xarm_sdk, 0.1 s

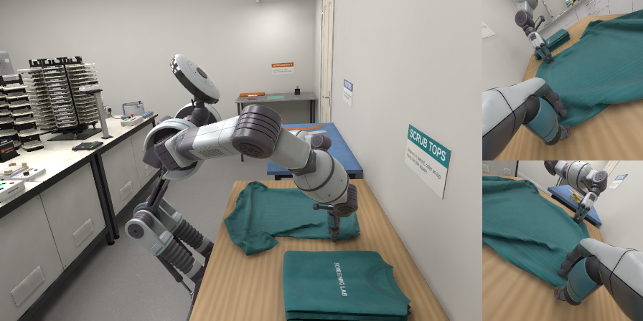R 689 -209 21, -1 0 -100, 8 100 0, 25, tips 22 34 154, 30 79 155, 6 79 155. L 690 194 22, 0 0 -100, -9 100 0, 18, tips 22 -35 153, 30 -75 155, 6 -74 154. Base. Camera 490 -1328 763, -13 93 -35, 99 11 -7
right.set_servo_cartesian([689.2, -209.2, 21.2, 179.8, -0.5, 175.3])
right.set_gripper_position(175)
right.move_thumb(21.5, 33.8, 153.7)
right.move_index(29.6, 78.6, 155.0)
right.move_middle(5.9, 78.8, 154.7)
left.set_servo_cartesian([690.0, 194.0, 22.1, 180.0, 0.1, -175.0])
left.set_gripper_position(132)
left.move_thumb(21.9, -35.5, 152.9)
left.move_index(29.6, -74.7, 154.8)
left.move_middle(5.9, -74.1, 154.3)
base.move(0.0, 0.0, 0.0)

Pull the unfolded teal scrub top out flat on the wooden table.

right.set_servo_cartesian([689.0, -210.0, 18.8, 180.1, -0.5, 175.3])
right.set_gripper_position(98)
right.move_thumb(21.5, 39.8, 153.7)
right.move_index(29.6, 71.7, 155.0)
right.move_middle(5.9, 73.3, 154.7)
left.set_servo_cartesian([690.6, 192.6, 20.1, 179.9, 0.1, -175.0])
left.set_gripper_position(77)
left.move_thumb(21.4, -39.2, 152.9)
left.move_index(29.6, -68.7, 154.8)
left.move_middle(5.9, -69.1, 154.3)
base.move(-0.1, 0.0, 0.0)
